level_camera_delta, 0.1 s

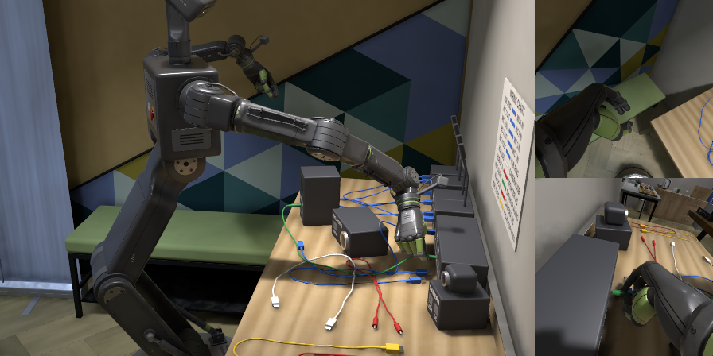R 412 760 1432, 37 91 -19, -41 -3 -91, 0, tips 9 39 105, 19 55 108, 6 45 63, -10 43 56, -22 42 51. L 16 500 2220, 42 84 -35, -33 -22 -92, 20, tips 15 -29 124, 23 -64 125, 6 -64 125, -10 -40 66, -21 -39 59. Base. Camera 794, 0 35 94, 100 0 0

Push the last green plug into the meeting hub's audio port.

R510495498501502499500t512522484i506476481m500499501r500500500l500500500 L501500500500500500501i500500500m500500500r500500500l501500499 B500500500
